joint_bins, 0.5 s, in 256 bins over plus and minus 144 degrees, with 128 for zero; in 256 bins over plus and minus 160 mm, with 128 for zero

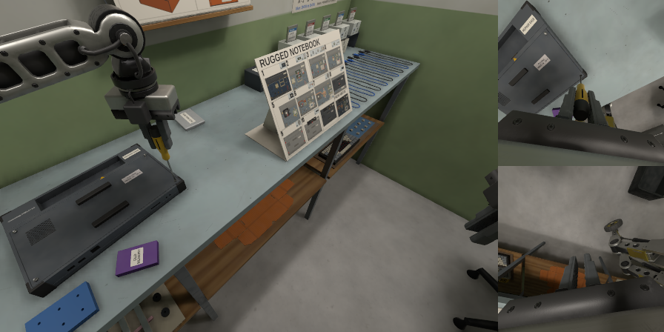R joints 79 102 -81 130 -90 87 -44, 270 -400 976, 0 0 -100, -95 31 0, 13. L joints 89 40 -83 94 -90 97 50, 475 182 1016, 0 0 -100, -6 -100 0, 21. Torso joints 435. Base. Camera 120 -2 1309, 69 -2 -72, -3 -100 0

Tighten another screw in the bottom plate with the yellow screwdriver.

128 128 128 128 128 128 128 31 127 128 129 129 128 128 76 0 128 128 128 128
